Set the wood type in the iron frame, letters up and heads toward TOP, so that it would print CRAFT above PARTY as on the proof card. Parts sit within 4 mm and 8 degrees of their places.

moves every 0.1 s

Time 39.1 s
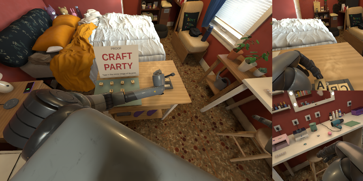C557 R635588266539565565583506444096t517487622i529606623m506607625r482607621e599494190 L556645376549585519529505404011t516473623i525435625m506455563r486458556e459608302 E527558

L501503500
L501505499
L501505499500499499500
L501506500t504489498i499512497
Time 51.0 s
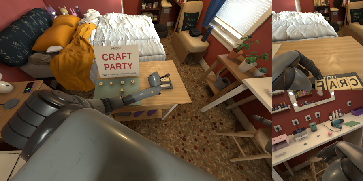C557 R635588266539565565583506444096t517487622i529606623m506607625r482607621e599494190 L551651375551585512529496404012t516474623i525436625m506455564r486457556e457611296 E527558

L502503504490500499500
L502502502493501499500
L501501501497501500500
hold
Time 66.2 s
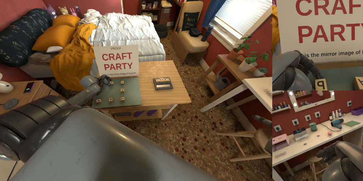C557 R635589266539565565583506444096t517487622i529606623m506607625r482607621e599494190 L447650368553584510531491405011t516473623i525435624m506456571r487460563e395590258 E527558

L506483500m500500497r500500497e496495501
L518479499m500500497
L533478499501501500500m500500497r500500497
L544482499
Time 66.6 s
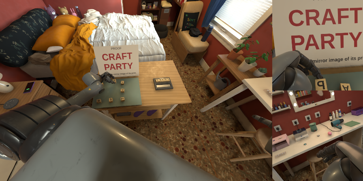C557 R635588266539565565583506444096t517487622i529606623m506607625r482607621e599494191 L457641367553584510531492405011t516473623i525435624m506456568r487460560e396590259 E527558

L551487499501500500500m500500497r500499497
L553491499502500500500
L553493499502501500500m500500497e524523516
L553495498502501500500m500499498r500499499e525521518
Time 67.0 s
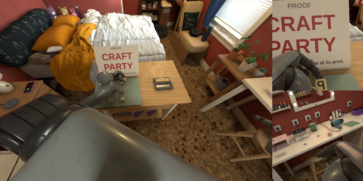C557 R635588266539565565582506444096t517487622i529606623m506607625r482607621e599494191 L477638367553584512531494405011t516473623i525435624m506456565r487459558e405601264 E527558

L553496498e529521518
L554497498502501500500e532521517
L553498498502501500500r500499499e533518517
L553499498e535516517
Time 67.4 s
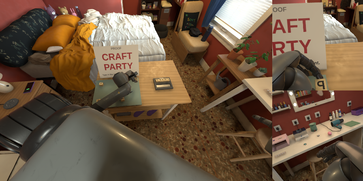C557 R635588266539565565583506444096t517487622i529606623m506607625r482607621e599494190 L503637366553584514530497405012t516473623i525435624m506455564r487458557e419609272 E527558

L553500499502500500500e536514517
L553501499e537512517
L553501498502501500500
L553501498502501500500
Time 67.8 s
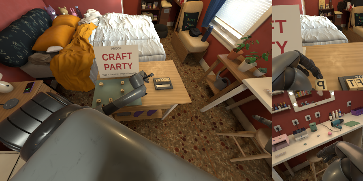C557 R635588266539565565582506444096t517487622i529606623m506607625r482607621e599494190 L525638365553584516530499404012t516473623i525435624m506455564r486457556e435615279 E527558

L553503498502501500500
L553504497e539502514
L553504497502500499500e537499516
L552505498502500499500e532494523
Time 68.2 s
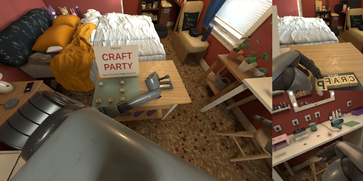C557 R635588266539565565582506444096t517487622i529606623m506607625r482607621e599494191 L548640364553583518529502404012t516473623i525435624m506455564r486457556e452616285 E527558

L549507498502501500500e528490527
L542509498e524488528
L532510498e517488525
L520510499501500500500e511491517
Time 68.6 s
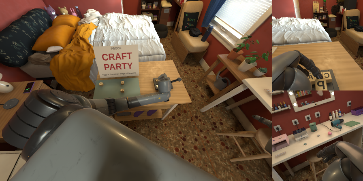C557 R635588266539565565583507444096t517487622i529606623m506607625r482607621e599494190 L565643363553583519529504404012t516473623i525435624m506455564r486457556e463611296 E527558

L510508500
hold
hold
hold
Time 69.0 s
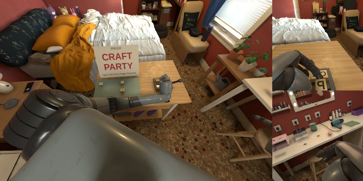C557 R635588266539565565583506444096t517487622i529606623m506607625r482607621e599494191 L567645364553583519529504404012t516473623i525435624m506455564r486457556e465610298 E527558

hold
L501501500
L502503500499500500500
L503504500e503497505
L503504500499500500500e502496506
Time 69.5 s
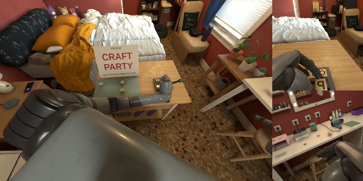C557 R635588266539565565583506444096t517487622i529606623m506607625r482607621e599494191 L568646363553583519529503404012t516473623i525435624m506455564r486457556e466609298 E527558

L503504500498500501500e503496505
L503505500e504497504
L504504500499499500500e504497504
L503504500499499500500e503498503
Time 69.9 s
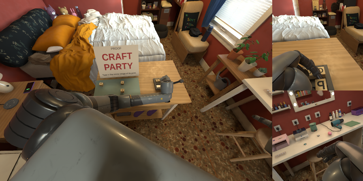C557 R635589266539565565583506444096t517487622i529606623m506607625r482607621e599494191 L569648364552584517529502404012t516473623i525435624m506455564r486457556e467608300 E527558

L501504500e502499502
L500504499t503489498i499509498
L500503498
L501502498499500500500
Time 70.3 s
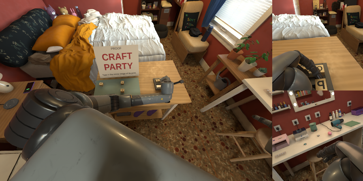C557 R635588266539565565583506444096t517487622i529606623m506607625r482607621e599494190 L569650363552584517530501405011t516472623i525434625m506455564r486457556e468608301 E527558

L501502500496500500500
L501502502493500499500
L501502503490501499500t503491498i499511497e500494511
L501502503491501499500e499492514
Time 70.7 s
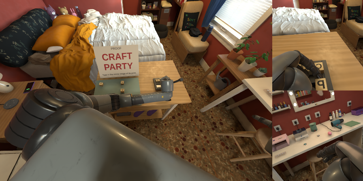C557 R635588266539565565583507444096t517487622i529606623m506607625r482607621e599494191 L570651364553584509529492405011t516472623i525433625m506455564r486457556e468607302 E527558

L500502502495500500500
hold
L500500500
hold
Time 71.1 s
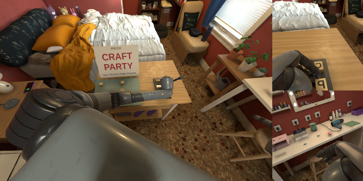C557 R635588266539565565583506444096t517487622i529606623m506607625r482607621e599494191 L570651364553585505529487405011t517472623i525434625m506455564r486457556e468605304 E527558

hold
Lt501492498i499509498
Lt501497499i500503499
Lt500501500i500499500
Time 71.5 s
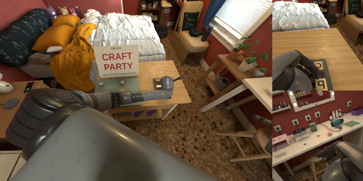C557 R635588266539565565583506444096t517487622i529606623m506607625r482607621e599494190 L570651364553585505529487405012t517473623i525434625m506455564r486457556e468605304 E527558

Li500498500
Lt500502500i500498500
Li500498500
Lt500504500i500496500
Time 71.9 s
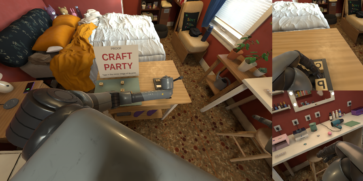C557 R635588266539565565583506444096t517487622i529606623m506607625r482607621e599494191 L570651364553585505529487405015t517475623i525432625m506455564r486457556e468605304 E527558

Li500495500
hold
Li500496500
L500500500
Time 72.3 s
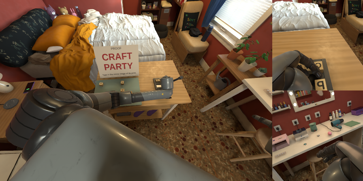C557 R635588266539565565583506444096t517487622i529606623m506607625r482607621e599494191 L570651364553585505529488405020t517478623i526427625m506455564r486457556e468605304 E527558

L500494500
L499486500500501500500i500499500
L492481502500508500500i500502500m500501504r500501504
L482481503500517500500m500502507r500501505e467495513
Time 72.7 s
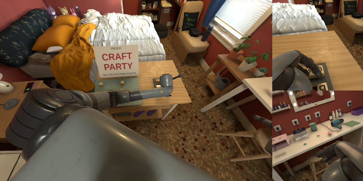C557 R635589266539565565583507444096t517487622i529606623m506607625r482607621e599494191 L568645364553585501522487403020t517478623i526427625m506456566r487458558e465605306 E527558

L474484505500525499500t500501500m500502507r500500506e455491517
L470487506500530499500i500501500m500500506r500501506e451485518
L469491506500532499500m500499505r500501505e452479520
L470493505500532500500e457472522
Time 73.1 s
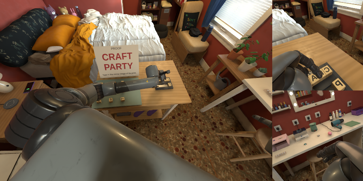C557 R635588266539565565583506444096t517487622i529606623m506607625r482607621e599494190 L556640366549585479479488403020t516479623i526428625m506456574r487459565e447599313 E527558

L471495505500531500500m500500502e464467522
L472496505500530499500r500500501
L474497504500528499500
L475497505500526500500
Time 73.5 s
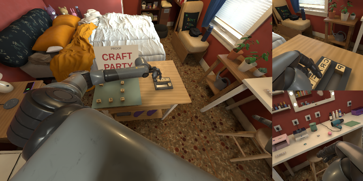C557 R635588266539565565583506444096t517487622i529606623m506607625r482607621e599494190 L544639367536585461441488420020t516479623i526428625m506456575r487459566e434586322 E527558

L478497504500525500500
L479497504500524500500
L478498504500525500500
L477498504500527500500
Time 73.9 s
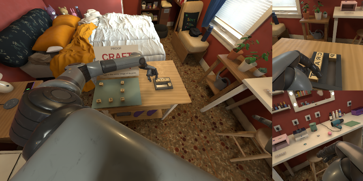C557 R635588266539565565583506444096t517487622i529606623m506607625r482607621e599494191 L535638368522585452419489442020t516479623i526428625m506456575r487459567e433578326 E527558

L475498503499530500500
L474498503499532499500
L473499502499532499500
L473499502500532500500
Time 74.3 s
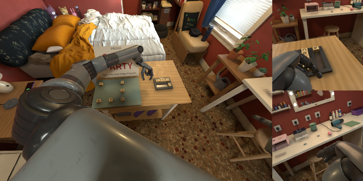C557 R635588266539565565583506444096t517487622i529606623m506607625r482607621e599494190 L522637369497584446401490489020t516479623i526428625m506456575r487459567e440576329 E527558

L472500501500533500500
L472500500499533500500
L472501500499533501500
L472501500500533501500
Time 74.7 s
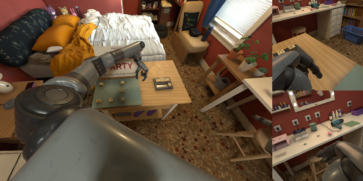C557 R635588266539565565583506444096t517487622i529606623m506607625r482607621e599494190 L510638369476584452405490530020t516479623i526428625m506456575r487459567e452574332 E527558

L471501500500533501500
L471502499500532501500
L471502498500532501500
L470503498500533501500e504496502
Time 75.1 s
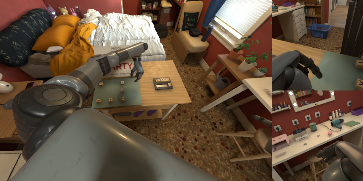C557 R635588266539565565583506444096t517487622i529606623m506607625r482607621e599494190 L496639369455584471434490574020t516479623i526428625m506456575r487459567e459572333 E527558

L470504498500533501500e497492504
L470505498499532501500e492487505
L471507497499529501500e488486505
L474508498500525501500e487489503
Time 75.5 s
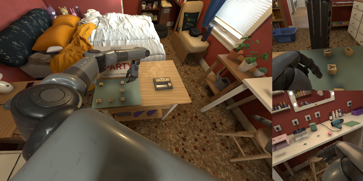C557 R635588266539565565583506444096t517487622i529606623m506607625r482607621e599494190 L483641369446584493473490596020t516479623i526428625m506456575r487459567e455568335 E527558

L481510498500519501500e491496501
L488510499499513500500
L495506499499506500500
hold
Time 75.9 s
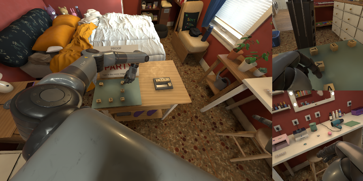C557 R635588266539565565583506444096t517487622i529606623m506607625r482607621e599494190 L479644369446584501488491599020t516479623i526428625m506456575r487459567e452567335 E527558

L500500500
hold
L499501500t500502500i500499500
L496505500501500500500
L493509500
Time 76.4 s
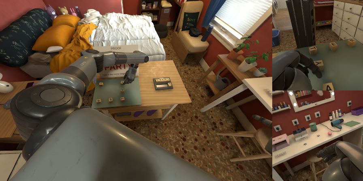C557 R635588266539565565583506444096t517487622i529606623m506607625r482607621e599494191 L478645369446584502488490599022t516480623i526427625m506456575r487459567e452567335 E527558

L491511500i500499500
L491511500
L492510500
L494507501
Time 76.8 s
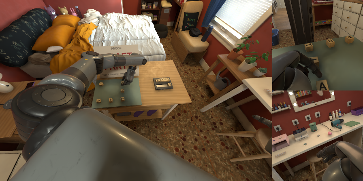C557 R635588266539565565583506444096t517487622i529606623m506607625r482607621e599494190 L474650369445584502488490599023t516481623i526427625m506456575r487459567e451569334 E527558

hold
hold
hold
Lt501495500i500504500
hold
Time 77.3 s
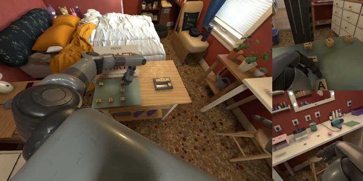C557 R635588266539565565583506444096t517487622i529606623m506607625r482607621e599494190 L473650370445584502488490599020t517479623i526428625m506456575r487459567e451570334 E527558

Li499504500
Lt500496500i500504500
Li500504500
Lt500497500i500504500
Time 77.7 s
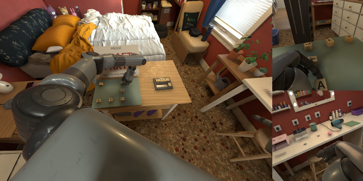C557 R635588266539565565583506444096t517487622i529606623m506607625r482607621e599494190 L473650370445584502488490599013t517475623i525433625m506456575r487459567e451570334 E527558

Lt500501500i500501500
Lt500497499i500504499m500500499
Lt500492498i499508498m500500497r500500497
Lt501488498i499510497
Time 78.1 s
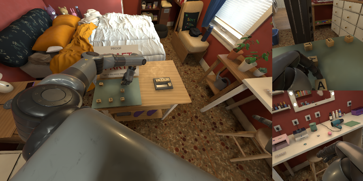C557 R635588266539565565583506444096t517487622i529606623m506607625r482607621e599494190 L473650370445584502488490599012t516474623i525434625m506456573r487459565e451570334 E527558

L500497500i499510497m500500497r500500497
L500489499t502489498i499511497m500500497r500500497
L507481499503498498500m500500497r500500497
L519476499509495495500m500500497r500500497
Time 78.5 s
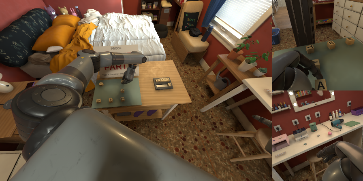C557 R635588266539565565583506444096t517487622i529606623m506607625r482607621e599494190 L476645369447585504486487598011t516473623i525435625m506456569r487459561e448567334 E527558

L533476497514489493500m500500497r500500497
L544481496517482492500
L550487497517476492500m500500497r500499497e496491502
L551492498515472494500
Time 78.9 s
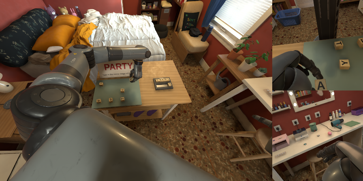C557 R635588266539565565583506444096t517487622i529606623m506607625r482607621e599494191 L495638368454588512458467584011t516473623i525435625m506456566r487459558e443562336 E527558

L548495499512470497500
L545497500509468499500t503489497m500499498r500499499
L541498501506467499500
L536500501503466499500
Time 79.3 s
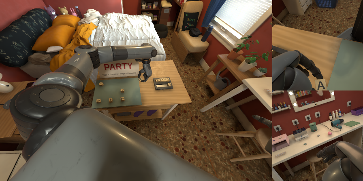C557 R635588266539565565583506444096t517487622i529606623m506607625r482607621e599494190 L512636368452588502428459556011t516473623i525435625m506455564r486458557e449563336 E527558

L533501501501466499500e512502501
L531501501500466499500
L529501502499467499500
L526502501498467498500
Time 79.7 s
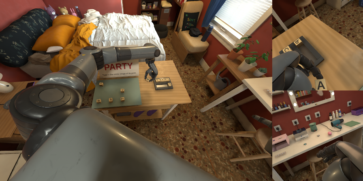C557 R635589266539565565583506444096t517487622i529606623m506607625r482607621e599494191 L527637367459588476409460509011t516473623i525435625m506455564r486458557e453564336 E527558

L524502501498467496500
L522502501498467495500
L520503500498467494500e488504498
L519503499498467493500
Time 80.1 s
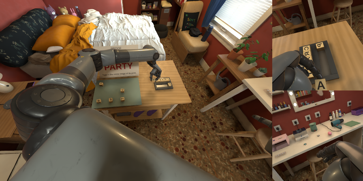C557 R635588266539565565583506444096t517487622i529606623m506607625r482607621e599494190 L537637367482589459412466466011t516473623i525435625m506455564r486458557e451566335 E527558

L518503498499467493500
L517503498500468492500
L515503498500470492500
L514503497501471492500
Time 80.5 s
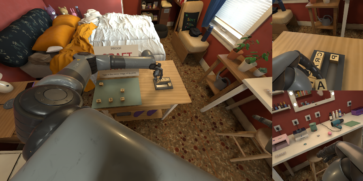C557 R635588266539565565583506444096t517487622i529606623m506607625r482607621e599494191 L546638367512589457434475430011t516473623i525435625m506455564r486458557e444569333 E527558

L514504496502472493500
L514504495503473493500
L514504495504473492500
L514504495505471492500
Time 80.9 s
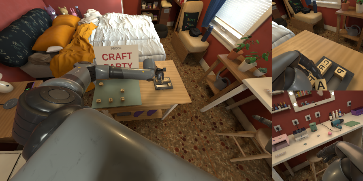C557 R635588266539565565583506444096t517487622i529606623m506607625r482607621e599494190 L552640365537589471465485408011t516473623i525435625m506455564r486458557e441578328 E527558

L515505494507470492500
L516505494508469493500e518538476
L516507494509469494500e525534476
L516507495509471495500e530529478
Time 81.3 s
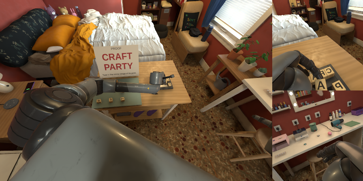C557 R635589266539565565583506444096t517487622i529606623m506607625r482607621e599494191 L559642364552586502507498400011t516473623i525435625m506455564r486458557e447594319 E527558

L513508495508477496500
L509508496506483498500
L505507498504490499500
hold
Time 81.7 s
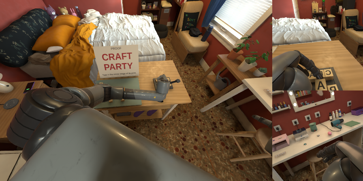C557 R635588266539565565583507444096t517487622i529606623m506607625r482607621e599494191 L563645363552583519528505404011t516473623i525435625m506455564r486458557e457600313 E527558

L500502500501499500500
L500501500500499500500
hold
hold
L500501500
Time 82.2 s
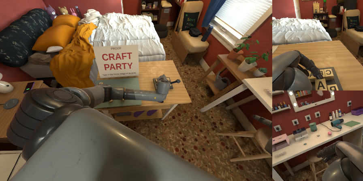C557 R635588266539565565583506444096t517487622i529606623m506607625r482607621e599494191 L563645363552583520529505404011t516473623i525435625m506455564r486458557e457601312 E527558

L500503500
L501505500
L501506500499499500500
L501505500
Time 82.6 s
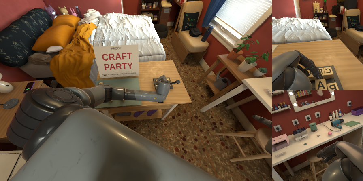C557 R635588266539565565583506444096t517487622i529606623m506607625r482607621e599494190 L563647363552583520529504405011t516473623i525435625m506455564r486458557e458601312 E527558

L501505500
L501505500
L500505500
L500503499
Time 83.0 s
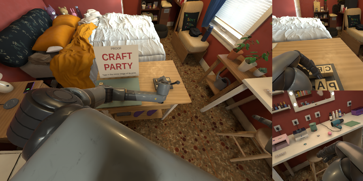C557 R635588266539565565583506444096t517487622i529606623m506607625r482607621e599494191 L564649363552583520530504405011t516473623i525435625m506455564r486458557e459602311 E527558

L500502498
L501501498498500500500t504489498
L501502500495500499500
L501503502491500499500
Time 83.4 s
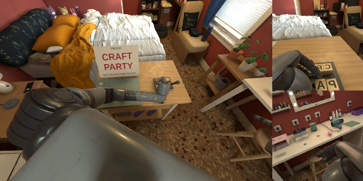C557 R635588266539565565583506444096t517487622i529606623m506607625r482607621e599494190 L564650363553583517530500405011t517473623i525434625m506455564r486458557e459602311 E527558

L501503503490500499500
L502502503493500499500e502496505
L501502501497500500500
hold
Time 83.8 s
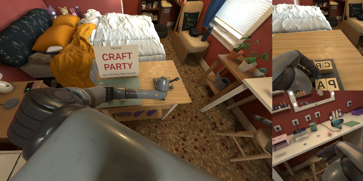C557 R635588266539565565583506444096t517487622i529606623m506607625r482607621e599494191 L564651364553584508530490405011t518473623i525434625m506455564r486458557e460601312 E527558

hold
hold
Lt501494499i499507498
Lt500499500i500501500
Lt500501500i500499500
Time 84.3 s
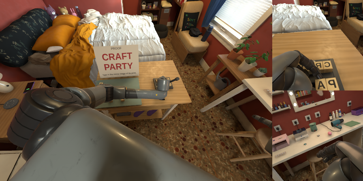C557 R635588266539565565583506444096t517487622i529606623m506607625r482607621e599494191 L564651364553584508530490405013t517473624i525433625m506455564r486458557e460601312 E527558

Lt500502500i500498500
Lt500502500i500498500
Lt500503500i500497500
Lt500505500i500495500m500501504r500501503
